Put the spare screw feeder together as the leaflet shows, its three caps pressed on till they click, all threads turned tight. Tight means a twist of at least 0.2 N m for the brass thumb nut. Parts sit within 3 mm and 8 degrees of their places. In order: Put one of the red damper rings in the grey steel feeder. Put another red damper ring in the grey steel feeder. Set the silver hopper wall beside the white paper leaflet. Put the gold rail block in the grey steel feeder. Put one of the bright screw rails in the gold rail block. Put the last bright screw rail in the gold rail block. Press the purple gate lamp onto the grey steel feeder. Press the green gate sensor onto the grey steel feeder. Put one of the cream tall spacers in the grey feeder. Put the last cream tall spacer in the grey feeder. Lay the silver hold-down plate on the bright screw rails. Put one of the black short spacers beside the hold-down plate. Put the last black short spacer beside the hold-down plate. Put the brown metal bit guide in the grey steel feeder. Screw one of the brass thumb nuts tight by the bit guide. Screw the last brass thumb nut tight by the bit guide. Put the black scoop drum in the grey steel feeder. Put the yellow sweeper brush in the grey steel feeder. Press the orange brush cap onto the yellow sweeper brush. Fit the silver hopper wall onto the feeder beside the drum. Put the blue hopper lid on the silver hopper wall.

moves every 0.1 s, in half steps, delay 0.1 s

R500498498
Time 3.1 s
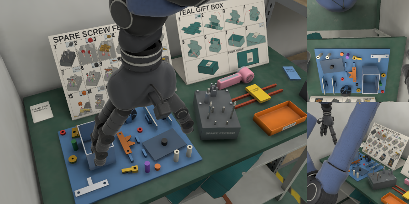C543 R496601333499600500406499465152t500408677i515590678m485590678e597500380

hold
R500500498
hold
Re495496505
hold
Re495494509
Re493494509
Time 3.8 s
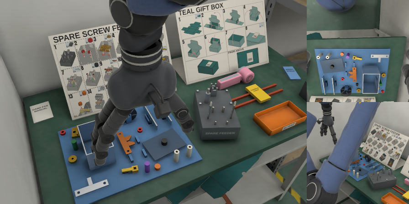C543 R496602333499600500406499465152t500408677i515590678m485590678e596499381

Re493492509
R499500496e493494511
Re491492511
Re491490511
Re491488511
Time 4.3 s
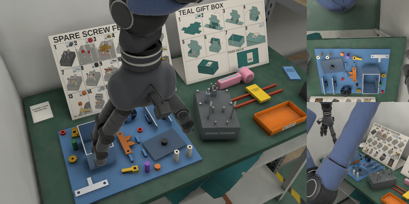C543 R495601333499600500406499465152t500408677i515590678m485590678e594496383

Re490488513
Re488488514
Re488486514
Re488484514
R499500496e488484514
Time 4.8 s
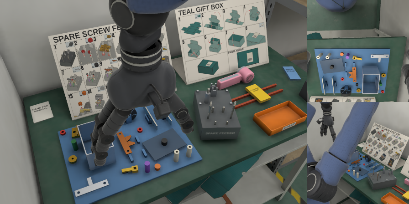C543 R495601333499600500406499465152t500408677i515590678m485590678e591492386

Re486486514
Re486484516
Re486482516
Re486482516
Re486482514
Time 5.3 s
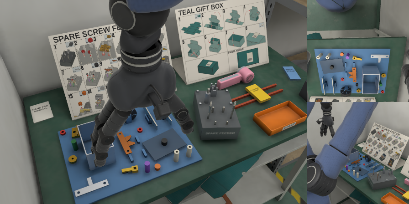C543 R495602333499600500406499465152t500408677i515590678m485590678e587486389

Re486482514
Re484484514
Re484484514
R500498498e485482512
R502498498e485484512
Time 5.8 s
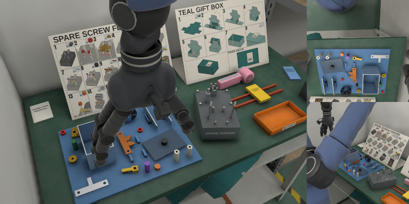C543 R495602333499600500406499465152t500408677i515590678m485590678e582481392

Re486486514
Re485484512
Re485484510
Re485486510
Re485486510
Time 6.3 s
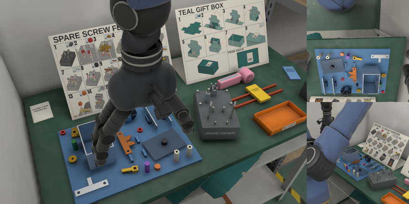C543 R495602333499600500406499465152t500408677i515590678m485590678e578476395

Re485484510
Re485484510
Re485486510
Re485486510
Re485486510
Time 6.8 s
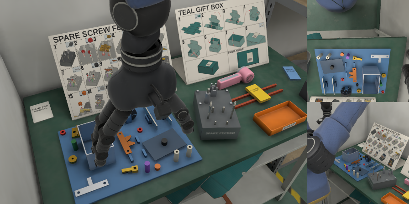C543 R495602333499600500406499465152t500408677i515590678m485590678e573471397

R501498496e485486508
Re485486508
Re485486508
Re485486508
Re485486508
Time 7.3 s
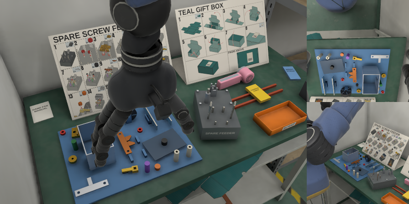C543 R495602333499600500406499465152t500408677i515590678m485590678e568467398

Re485486508
Re485488508
R500496498e487488508
Re487488508
Re487486506
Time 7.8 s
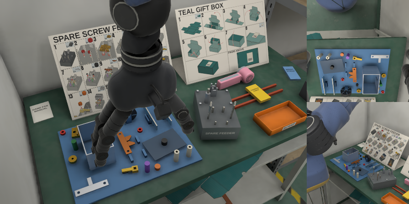C543 R495602333499600500406499465152t500408677i515590678m485590678e564463400

Re489488506
Re491492505
Re493492505
R502496498e493492505
Re493494505
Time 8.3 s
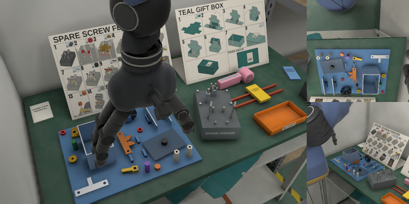C543 R495602333499600500406499465152t500408677i515590678m485590678e560460400

Re495494505
Re495494505
hold
R500496498e499496504
Re499496504
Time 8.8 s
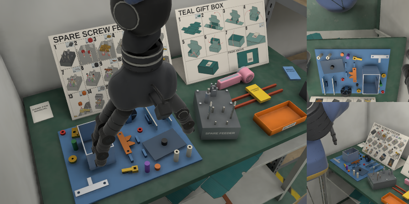C543 R495602333499600500406499465152t500408677i515590678m485590678e558458400

hold
Re499500504
hold
hold
hold
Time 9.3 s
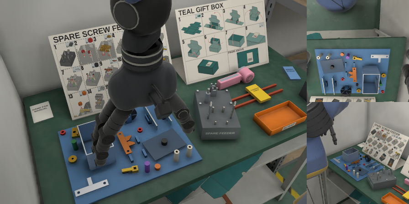C543 R495602333499600500406499465152t500408677i515590678m485590678e557457400

hold
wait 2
R502498500 B500500501
R505498505 B499501503
R509498509500502500500 B498502505
R512498511500504500500 B498503506
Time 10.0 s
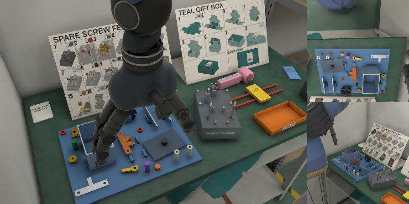C543 R495601333499600500406499465152t500408677i515590678m485590678e557457401

R514498516500504500500 B498504508
R515498522500504500500 B497505511
R520498526502504500500 B496505513
R522498527502506500500 B496506514
R524496531500508500500e533496524 B495507516
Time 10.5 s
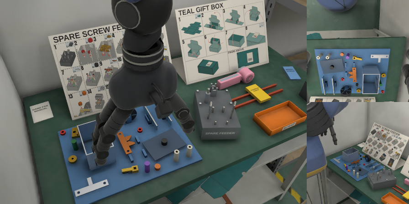C543 R496601333499600500406499465152t500408677i515590678m485590678e556457402

R527498535500508498500e538494527 B495507517
R529498538500506500500e542496531 B494507519
R532498542500508500500 B494508520
R534498544500508500500 B494509521
R532498544502508498500 B493509522
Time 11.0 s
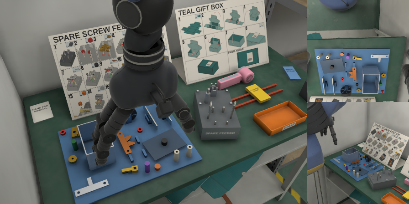C543 R496601333499600500406499465152t500408677i515590678m485590678e554456403

R532498544502510498500 B493509522
R534498546500510500500e553496533 B493510523
R537498548500508500500 B493510524
R537498548502508500500 B493510523
R537498548502510500500 B493510523
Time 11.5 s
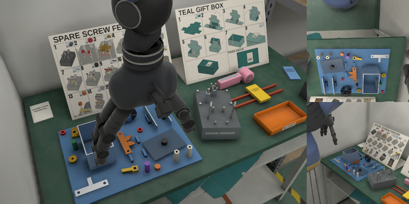C543 R495601333499600500406499465152t500408677i515590678m485590678e552455403

R536498546500510498500 B493509523
R534498546500510498500e553498533 B493509523
R534498546500510500500e552496529 B493509523
R532498542502508500500 B494509522
R532498540502508500500 B494509520
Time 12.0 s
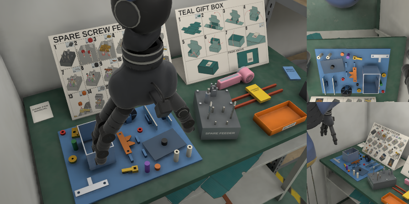C543 R495601333499600500406499465152t500408677i515590678m485590678e550454404

R527498539500508500500 B494508519
R529498536500506500500 B494508518
R527498533500506498500e541498523 B495507517
R524498529502506498500 B496506516
R520498526502506500500 B496506514
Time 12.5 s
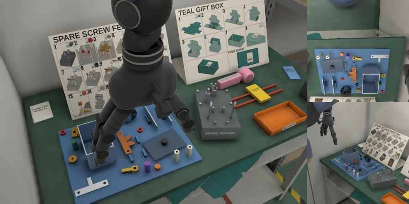C543 R495601333499600500406499465152t500408677i515590678m485590678e550454403

R517498522500506500500 B496505512
R515496518500504500500 B497504510
R512496517 B497504508
R510498511500502500500 B498503506
R506498503 B499502504
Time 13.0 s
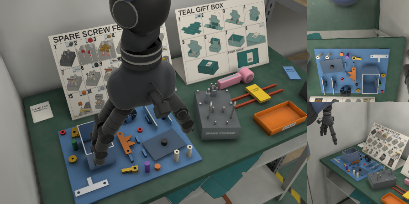C543 R495601333499600500406499465152t500408677i515590678m485590678e550454404

R502498502 B499501503
hold
hold
R501498496
hold
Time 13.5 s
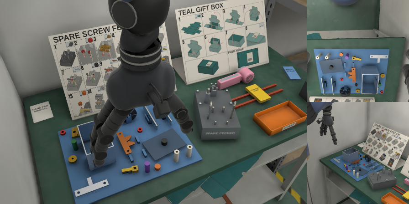C543 R495601333499600499406499465152t500408677i515590678m485590678e550454404

hold
R495498511
R492498527498500500500
R490498544496500499500
R487500556494498497500
R483500569491498495500e548510526
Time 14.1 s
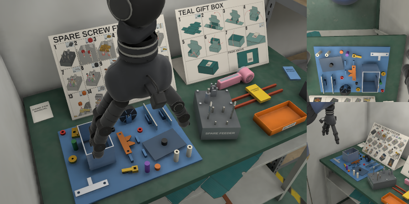C543 R493601341500600497407499464152t500408677i515590678m485590678e558457408

R480498579491498495500e548508524
R478498588489496495500e548512524
R476500592489496495500e539516521
R478498588489498495500e531526520
R480498579491498495500e526544525
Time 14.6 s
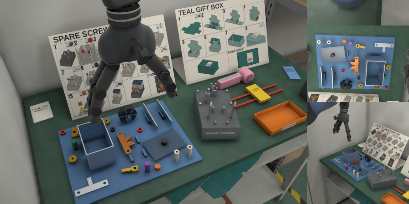C543 R487602365505599487408500461152t500408677i515590678m485590678e569460414

R483498567494498497500e517540520
R485500554496498497500
R489498540
R491498525500500500500
R495498511
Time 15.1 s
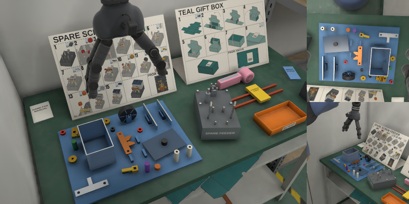C543 R484602381509598481408500460152t500408677i515590678m485590678e571465417

hold
R502498498
hold
hold
hold
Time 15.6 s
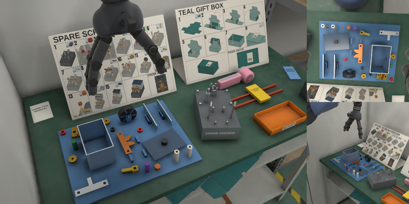C543 R483602383508598481408500460152t500408677i515590678m485590678e571465417

R499496494
R499494492
hold
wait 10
R492488499t500501500i500499500m500499500
R480478503t500510500i500490500m500490500
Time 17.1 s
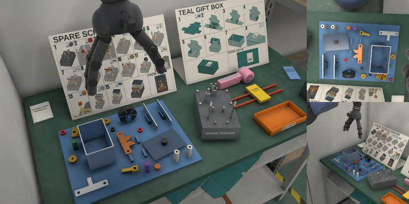C543 R483602382508598481408500460152t500408677i515590678m485590678e571465417

R465478507502496502500t500512500i500488500m500488500
R447482513502492502500t500510499i500489499m500489499e457490482
R430484518503488504500t500508499i500490499m500490499e440490474
R414488524505484505500t500507500i500489500m500489500e431494469
R407492527507480507500t500506500i500488500m500488500
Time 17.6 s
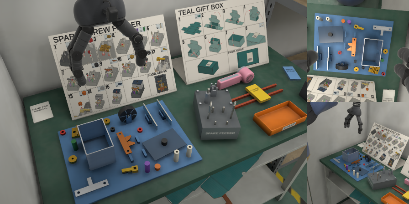C543 R469597386508598483412499453126t500424676i515573678m485573678e558461410

R401494529507478507500t500507500i500488500m500488500
R399502530507478507500t500507500i500488500m500488500e419526467
R401514527507478507500t500508500i500488500m500488500e421544470
R407532527507478507500t500508500i500488500m500488500
R414552524507478507500t500509500i500488496m500488496
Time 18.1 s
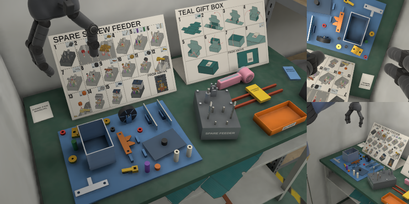C543 R441599395505599489424497436097t500435677i515554678m485554678e536468401

R428570518509478507500t500509500i500488490m500488490e434580477
R443586514509478507500t500510500i500487483m500487483
R459596512509478507500t500510500i500488487m500488487e456590486
R469600506509478507500t500511494i500489493m500489493e464596489
R478604503509478507500t500512488i500490498m500490498e470590488
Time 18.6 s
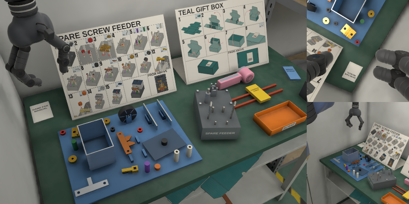C543 R424621401503600495439498421060t500450676i515533661m485533661e521490395

R486606500509480507500t500512484i500494499m500494499e481596492
R492606499507488505500t500512488i500494500m500494500e483598494
R496608499504494503500t500509494i500495500m500495500
R498600498t500507498
R501592496t500505500
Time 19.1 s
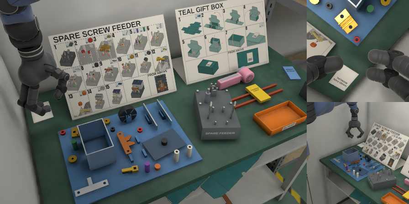C543 R420651402501600500450500413031t500469659i515522660m485522660e516513391

R504578497t500505500e494588487
R504564497t500503499i500499499m500499499e496576486
R504548497t500505498i500496498m500496498
R499530496t500501500i500499500m500499500
R501514496t500504499i500497499m500497499
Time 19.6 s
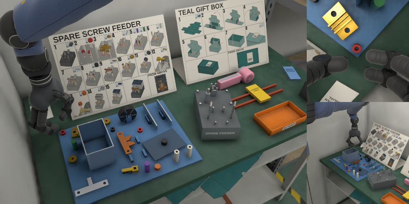C543 R421670402500600500450500413021t500476658i515519659m485519659e515528388

R502502498500500500500t500501501i500502501m500502501
hold
hold
R500496498
hold
hold
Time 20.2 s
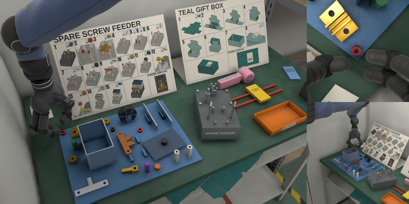C543 R421671402500600500450500413021t500477658i515521660m485521660e515528388

R502496498
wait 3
R502508500
R503520504
R502528502
R502530498
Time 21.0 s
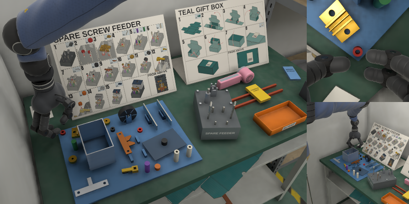C543 R421674403500600500450500413021t500477658i515521660m485521660e514531387

R502524498
R501514496
hold
hold
R500498498
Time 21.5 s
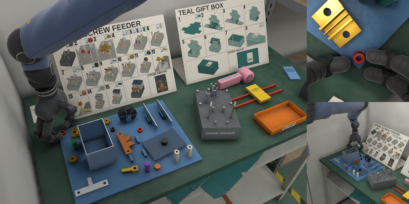C543 R421679403500600500450500413021t500477658i515521660m485521660e514535386

hold
Rt500505500i500496500m500496500
Ri500495500m500495500
Rt500505500i500495500m500495500
Rt500503500i500495500m500495500
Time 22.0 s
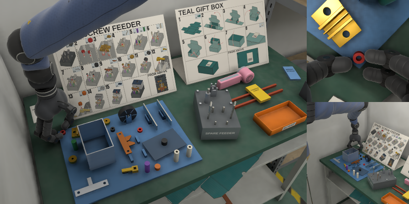C543 R421679403500600500450500413013t500481658i515517660m485517660e514535385

Rt500503500i500495500m500495500
Rt500498500i500500499m500495500
Ri500500499m500495500
Rm500495500
Rt500502500i500499500m500500499
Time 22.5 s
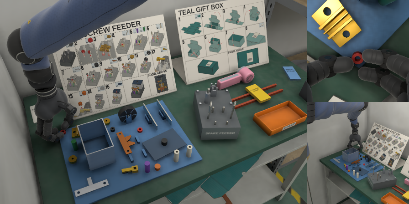C543 R421679403500600500450500413009t500481659i515515660m485510660e514535385

Rt500504499i500497499m500500499
Rt500504500i500497500m500498500
Rt500501499i500499499m500499500
Rt500503499i500498499m500499500
Rt500502498
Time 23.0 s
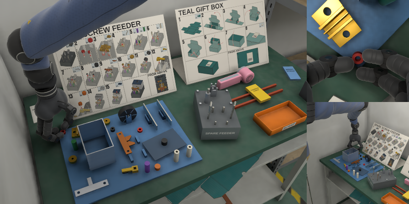C543 R421679403500600500450500413007t500483659i515515660m485508660e514535385

Rt500503499i500497499m500499500
hold
hold
hold
R501498496
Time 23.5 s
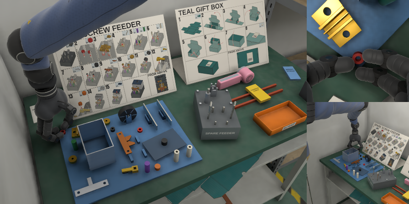C543 R421679403500600500450500413006t500483659i515516660m485507659e514535385

hold
hold
R502484498
R502468498
R502452498
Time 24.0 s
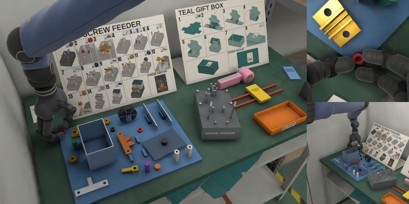C543 R421676403500600500450500413006t500483659i515516661m485507659e514532387

R503440496e501460510
R502422500
R502410498
R502402498
R508396499500502500500
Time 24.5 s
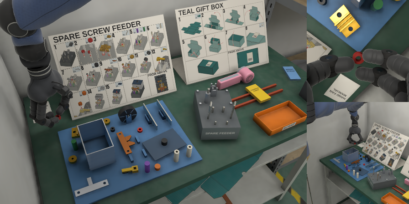C543 R422655403500600501450500413006t500483659i515516661m485507659e519516394

R524398499500506498500e528434527
R547406502500510498500e543438537
R569424503498514498500e565452550
R588440508498518498500e578462554
R602468506498520498500e586482553
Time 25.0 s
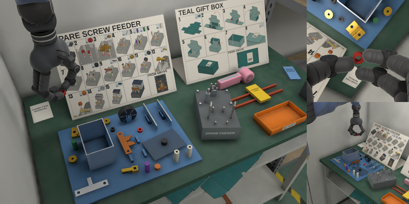C543 R437632404499600501441500419006t500483659i515516661m485507659e536499407

R604478508498520498500i500496498e590488550
R606492506497518496500e589498547
R604492506498518498500e590498542
R606500506498518498500e588504537
R606498508500518498500e591502534
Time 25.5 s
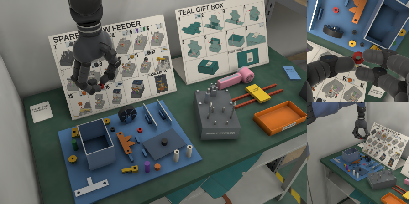C543 R465630407499600500427500431006t500483659i515516661m485507659e563496420

R608496508500518498500e593502530
R606498506498518498500e597506527
R606498506498518498500e598504523
R606498506500518498500
R606498506500518498500
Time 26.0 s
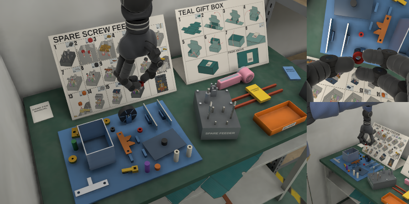C543 R495630409499600500416499445006t500483659i515516661m485507659e591496427

R604496508498518498500
R606496506498518498500e602504506
R606498506500520498500e601504503
R604498506500518498500e603504498
R602502506500516498500e604508494
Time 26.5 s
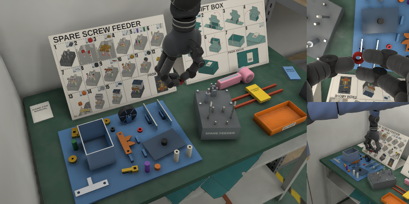C543 R525630412499600500408499461006t500483659i515516661m485507659e621497429

R596502505500512498500e600510491
R587506504500508498500e589514488
R571510505e573512488
R557512502e553512489
R536514499e535508493
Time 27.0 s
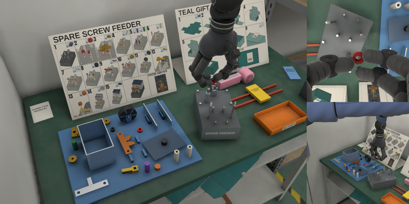C543 R547632414500600499406500467006t500483659i515516661m485507659e643499426

R520516499
R510508499
R504502497
hold
hold
R498512500
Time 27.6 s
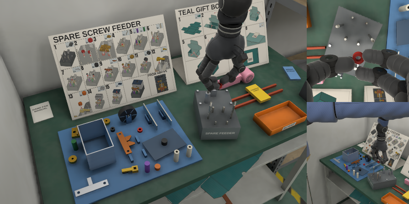C543 R550635415500600499406500467006t500483659i515516661m485507659e646500425

R497530504500502500500
R496548503
R496558501
R500562498
R500558498e502550500
